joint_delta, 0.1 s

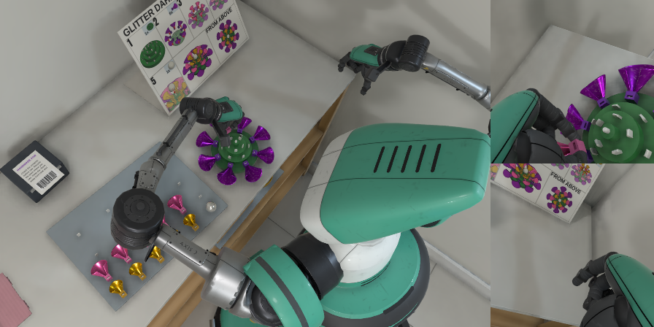R joints 104 103 -66 138 -92 80 -143, 388 -331 1032, -1 -1 -100, 100 -1 -1, 52, tips 15 1 125, 15 92 126, 6 43 74, -10 40 66, -22 39 59. L joints 112 31 -109 92 121 -44 -45, 517 -17 881, 8 0 -100, 1 100 0, 2, tips 15 -34 124, 16 -58 125, 7 -45 63, -10 -43 56, -22 -42 51. Torso joints 191. Camera 27 384 1938, 31 -32 -89, -59 -80 8

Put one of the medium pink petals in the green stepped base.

R500501500500501500500500t501500499i500500500m500500500r500500501l500500500 L488502497502489512498498t502489496i502512496m500500500r500500500l500500500
